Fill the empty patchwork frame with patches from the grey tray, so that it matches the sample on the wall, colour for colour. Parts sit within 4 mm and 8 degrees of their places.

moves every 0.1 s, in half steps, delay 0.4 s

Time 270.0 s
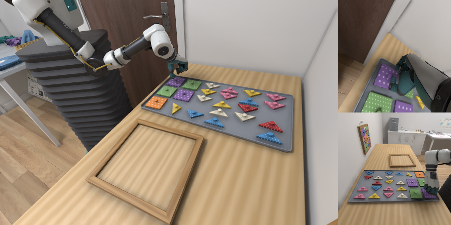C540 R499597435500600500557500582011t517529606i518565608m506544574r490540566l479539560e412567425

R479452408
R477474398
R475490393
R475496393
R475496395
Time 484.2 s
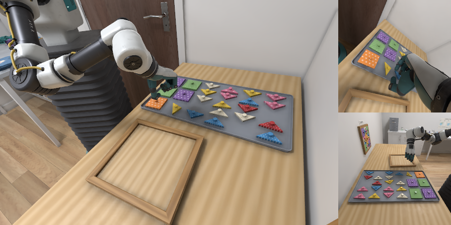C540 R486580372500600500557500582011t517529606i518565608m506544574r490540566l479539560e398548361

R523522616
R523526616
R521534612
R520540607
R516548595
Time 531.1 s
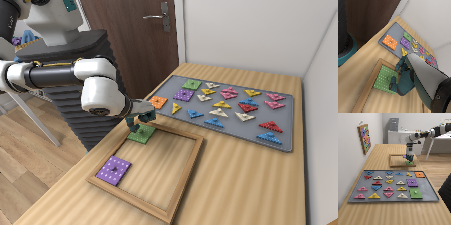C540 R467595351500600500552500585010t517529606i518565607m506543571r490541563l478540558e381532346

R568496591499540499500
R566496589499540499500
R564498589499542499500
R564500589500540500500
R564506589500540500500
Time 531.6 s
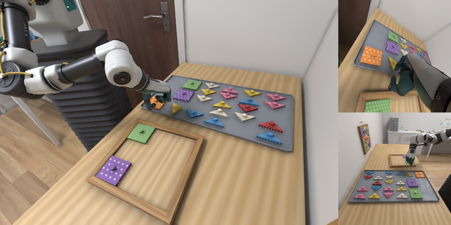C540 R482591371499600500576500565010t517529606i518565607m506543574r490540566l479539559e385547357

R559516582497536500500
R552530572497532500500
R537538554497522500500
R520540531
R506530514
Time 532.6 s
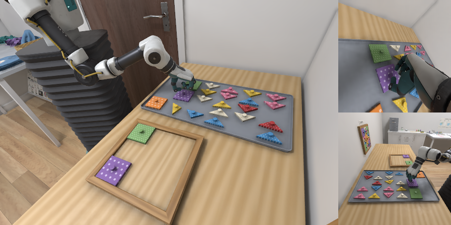C540 R506600403499600500598501522010t517529606i518565607m506543574r490540566l479539559e407569410

R499510501
R497522503
R497524503
R499518501
R499510501
hold
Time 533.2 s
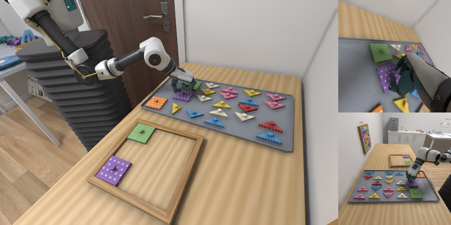C540 R506602403499600500597501522010t517529606i518565607m506543574r490540566l479539559e407569410

hold
Rt500505500i500496501
hold
Ri500495500
Rt500497500i500495500
Ri501495500
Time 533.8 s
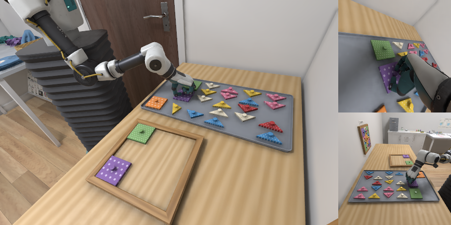C540 R506606403500600500597501522010t517529606i518565607m506543574r490540566l479539559e406569411

Rt500498500i500499500
Rt500502499i500500499m500500499r500500499l500500499
Rt501502499i500500499m500500498r500501498l500500498
R499494501t501503499i500499499m500500497r500500497l500500497
R499476501t500501500r500500497
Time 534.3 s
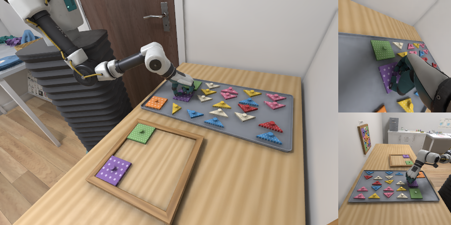C540 R506606403500600500597500522006t517530606i518558608m506543574r490540566l479539559e406569411

R499456499t500501500i500498500m500500498r500501498
R497438486
R494436466
R493444434500498500500t500502500i501497499
R489458407
R487474388500498500500
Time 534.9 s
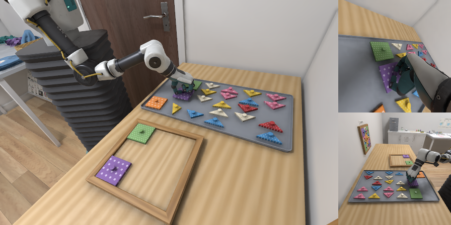C540 R506603403500600500597500522004t518532606i518559607m506543570r490540562l479539556e407569410

R484488385500498500500
R486496387500496500500
R486496384
R486496384500498500500
R486496387501498499500
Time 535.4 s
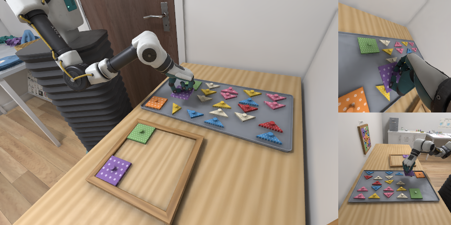C540 R504591384500600499597500523003t518532607i519558608m506543570r490541562l479539556e406565391

R486498384
R486504384500498500500
R487516400
R490528419499498499500
R493534448
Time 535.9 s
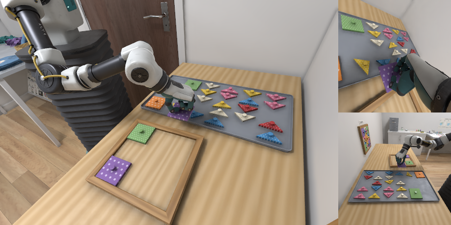C540 R501591355499600500597501526003t518532607i519558608m506543570r490541562l479539556e402553369

R494532472
R496518493
R497504500
hold
hold
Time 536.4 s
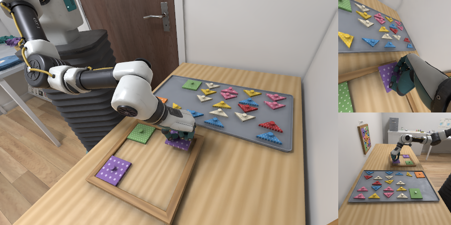C540 R499597331500600500596500527003t518532607i519558608m506543570r490541562l479539556e407544362

R497498503
R497502503500498500500
R497508503
R497512503
R500510503
R500504503
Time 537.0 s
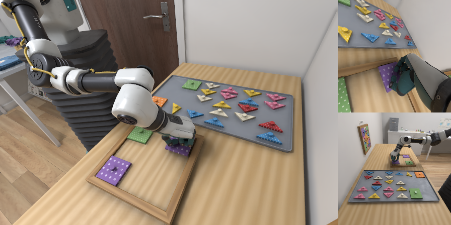C540 R499600330500600500596500527003t518532607i519558608m506543570r490541562l479539556e408545363

R503500503
R501500504
hold
hold
hold
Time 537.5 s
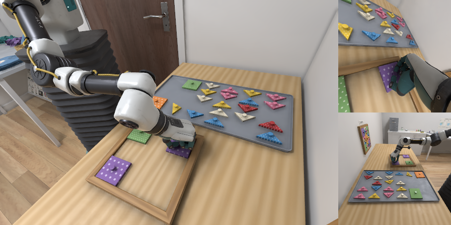C540 R499603330500600500596500528003t518532607i519558608m506543570r490541562l479539556e409545364

Rt500501499i500499499
Rt500499500i500499500
Rt500498500i500502500
Rt500495501i500504500
Rt500495500i500505500
Rt500498500i499505500m500500501r500500501l500500501
Rt500499500
Rt500501500
Ri500502500
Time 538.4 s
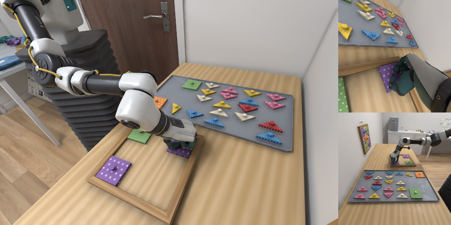C540 R499604330500600500596500528007t518530607i519560608m506543570r490541562l479539556e410545364

hold
R499486501i500501500
R497466503
R503450511500502500500i500499500m500500501r500500501l500500501
R508444528500504500500m500500502r500500502
R520452551500510500500m500500503l500500502
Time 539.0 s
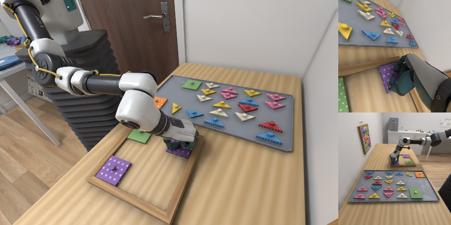C540 R499604330500600500596500528011t518528607i518566608m506543571r490541563l478539557e410545364

R530462575500516500500l501500501
R538476595500520500500r500499501l501500501
R541486600500520500500
R542492602500522500500r500499501
R542494602500522500500
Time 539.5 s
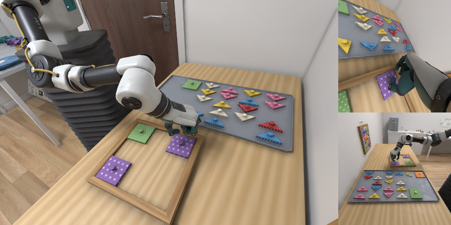C540 R502593337500600500597500523011t518528607i518565608m506543573r490541565l478539559e407546363

R542496605500522500500
R541498603499522501500
R542500602500522500500
R541506600500522500500
R537516591499520499500
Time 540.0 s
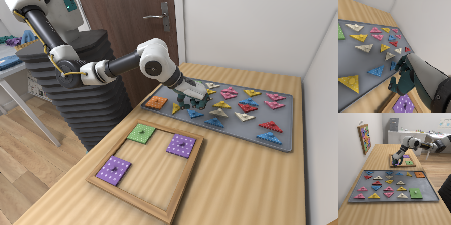C540 R513591362500600500600500505011t518528607i518565608m506543574r490540566l479539559e413556380

R531528576497516500500
R521536555
R513534533500504500500
R504524513
R500512506
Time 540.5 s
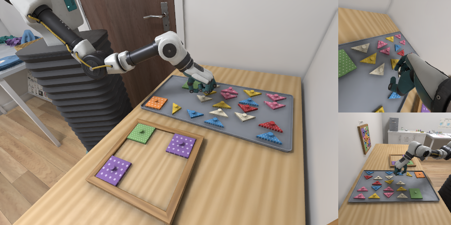C540 R524594386500600500599500486011t518528607i518565608m506543574r490540566l479539559e423559404

hold
hold
hold
R499508501
R499522501
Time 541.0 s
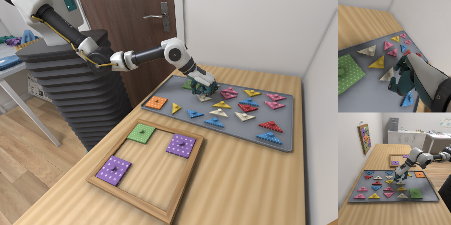C540 R526601392499600500599501483011t518528607i518565608m506543574r490540566l479539559e425559412

R497526503
R497520503
R499508501
hold
Ri499500500
Rt500505499i500495500
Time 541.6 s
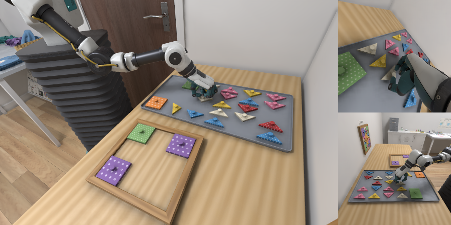C540 R526605392499600500599501483011t518528607i518565608m506543574r490540566l479539559e424559412

hold
Ri501495500
Rt500502500i501495500
Rt500497500i500499500
Rt500499499i500499499m500500499r500501499l500500499
R497494503m500500498r500501498l500500498
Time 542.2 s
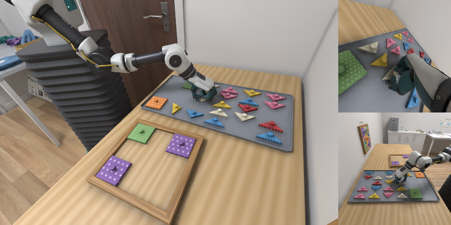C540 R526606392499600500599501483006t518532606i518561608m506543574r490540566l479539559e424559412

R497476503t500502499i500498499m500500497r500500497
R497456500t500502500r500500497l500500498
R486442492500494500500m500500498
R473438482500486500500i500498499
R458448469500476500500l500501499
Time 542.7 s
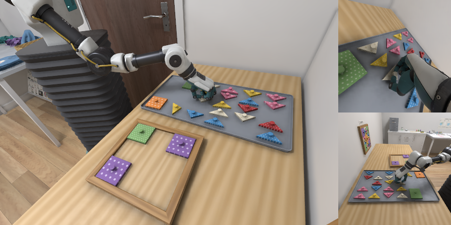C540 R526606392499600500599501483005t518531606i518559607m506543573r490541565l479539558e424559412

R448460459500466500500
R441476455500462500500
R439486453500460500500
R438494455501460501500
R438494455501458501500
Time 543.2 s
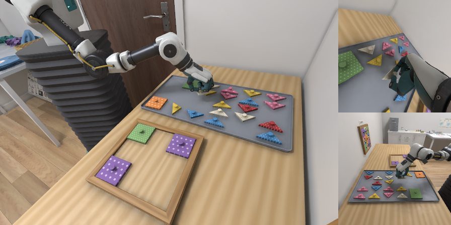C540 R522594388500600500600500492004t518533606i518559608m506543570r490540562l478540556e421561407

R439496456501460501500
R441498455500460500500
R441498455500460500500
R439496453501460501500
R439496453501462501500
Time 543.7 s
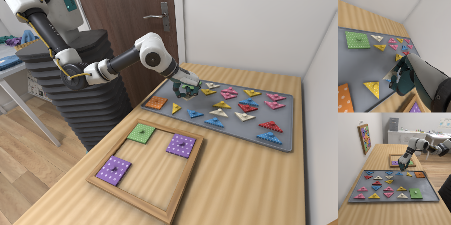C540 R507591377500600499597500526004t518533606i518559607m506543570r490541562l478540556e409561385

R439496453503462500500
R439496453501460499500
R441496455500460500500
R441498455500460500500
R441496455501462501500
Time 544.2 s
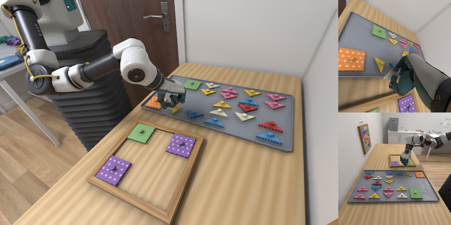C540 R492591365500600499582501557003t518533606i518559607m506543570r490541562l478540556e396552365

R439496453501462501500
R441496455500460500500
R441498455500460500500
R441498455499462501500
R439502456500462503500
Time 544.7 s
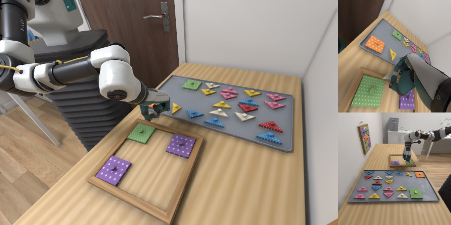C540 R477591353500600499558500581003t518533606i518559607m506543570r490541562l478540556e389539351

R441508458501462501500
R445518459500464500500
R451526462500470500500
R462532473499482501500
R476530487
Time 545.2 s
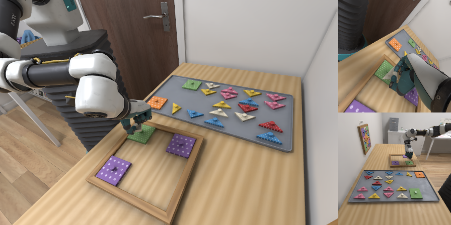C540 R463592341500600499528500596003t518533606i518559607m506543570r490541562l478540556e386531346

R489518497
hold
hold
hold
hold
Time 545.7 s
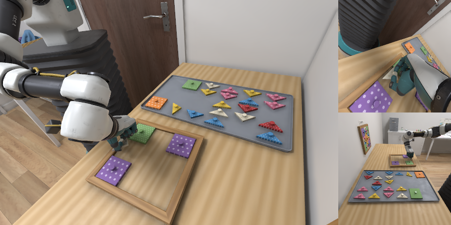C540 R452599333501600500507500600003t518533606i518558607m506543570r490541562l478540556e387533347

R499500501500498500500
R497506500
R499510501
R499512501
R499510501
R497506503
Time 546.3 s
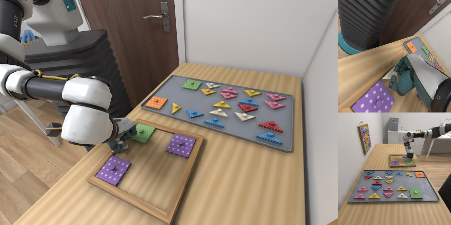C540 R452600332500600500506500600003t518533606i518558607m506543570r490541562l478540556e388533348

R499502504
R497500506
R497498503
hold
hold
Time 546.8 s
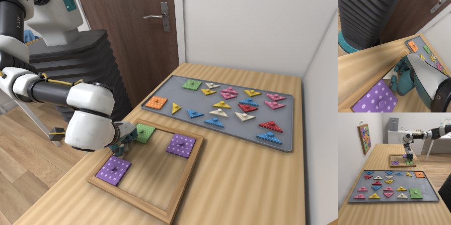C540 R452603332500600500506500600003t518533606i518558607m506543570r490541562l478540556e389536349

hold
Ri500499500
Ri500499500
Rt500498500i500502500
Rt500495500i500504499
hold
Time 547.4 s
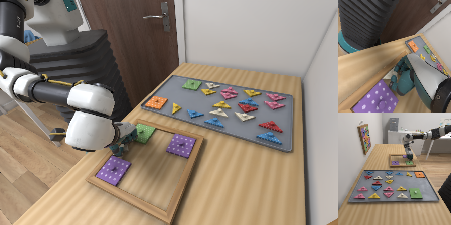C540 R451604332500600500506500600003t518533606i518559607m506543570r490541562l478540556e389536349

Rt500499500i499504500m500500501r500500501l500500501
Rm500500503r500500502l500500502
Rm500500503
Rr500500502
Rm500501502r500500502l500500501
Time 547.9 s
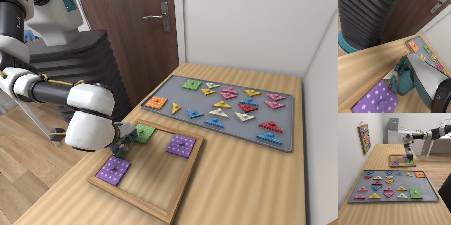C540 R451604332500600500506500600010t518528606i518562607m506543570r490541562l478540556e389536349

R499486504
R499468504m500500501
R504452510l501499501
R514444523500502500500
R530450547500508500500
R545460568500512500500
